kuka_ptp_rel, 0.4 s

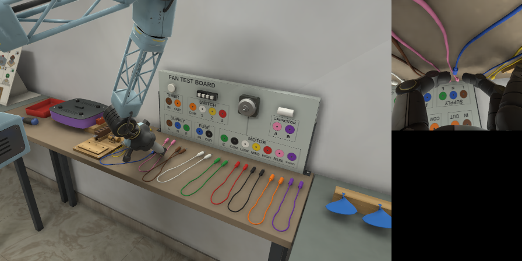R joints 39 67 27 125 3 -46 -117, 686 -108 22, 67 -2 -74, 17 98 12, 22, tips 0 -24 158, 30 125 157, 0 21 160, -30 125 157. Torso joints 645. Camera -171 -590 601, 84 29 -45, 34 -94 2

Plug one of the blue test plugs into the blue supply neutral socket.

PTP_REL {A1 -0.63, A2 2.03, A3 -0.82, A4 -1.46, A5 -0.85, A6 -0.56, A7 0.36}
GRIP(22.4)
